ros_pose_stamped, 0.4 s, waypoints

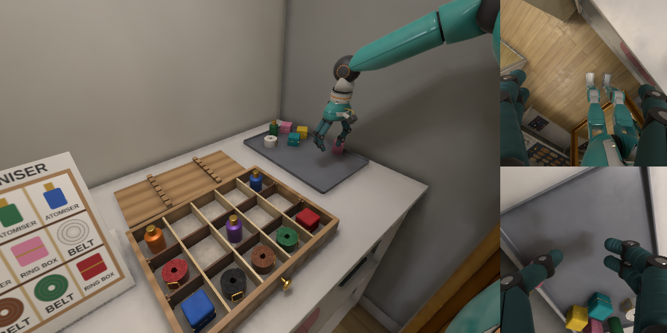R 196 -669 938, 1 1 -100, 88 47 2, 48, tips 0 -33 145, 12 32 147, -12 32 147. L 465 201 1062, 1 0 -100, 0 -100 0, 126, tips 0 75 145, 12 -74 147, -12 -74 147. Base. Camera 339 27 1323, 15 -80 -58, -98 -17 -2
right_pose: {position: {x: 0.1962, y: -0.6690, z: 0.9383}, orientation: {x: 0.514, y: 0.858, z: 0.010, w: 0.003}}
right_gripper: {position: 0.0478}
right_thumb: {thumb_x: 0.0000, thumb_y: -0.0329, thumb_z: 0.1453}
right_index: {index_x: 0.0115, index_y: 0.0320, index_z: 0.1466}
right_middle: {middle_x: -0.0115, middle_y: 0.0319, middle_z: 0.1466}
left_pose: {position: {x: 0.4651, y: 0.2008, z: 1.0621}, orientation: {x: 1.000, y: 0.001, z: 0.005, w: 0.001}}
left_gripper: {position: 0.1261}
left_thumb: {thumb_x: 0.0000, thumb_y: 0.0751, thumb_z: 0.1454}
left_index: {index_x: 0.0115, index_y: -0.0741, index_z: 0.1465}
left_middle: {middle_x: -0.0115, middle_y: -0.0741, middle_z: 0.1465}
base: {forward: 0.0000, left: 0.0000, turn_left: 0.000}

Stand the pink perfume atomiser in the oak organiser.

right_pose: {position: {x: 0.1420, y: -0.7749, z: 0.9399}, orientation: {x: 0.670, y: 0.742, z: 0.006, w: 0.008}}
right_gripper: {position: 0.0474}
right_thumb: {thumb_x: 0.0000, thumb_y: -0.0329, thumb_z: 0.1451}
right_index: {index_x: 0.0115, index_y: 0.0322, index_z: 0.1466}
right_middle: {middle_x: -0.0115, middle_y: 0.0321, middle_z: 0.1466}
left_pose: {position: {x: 0.4653, y: 0.2007, z: 1.0621}, orientation: {x: 1.000, y: 0.001, z: 0.005, w: 0.001}}
base: {forward: -0.0001, left: 0.0000, turn_left: 0.000}
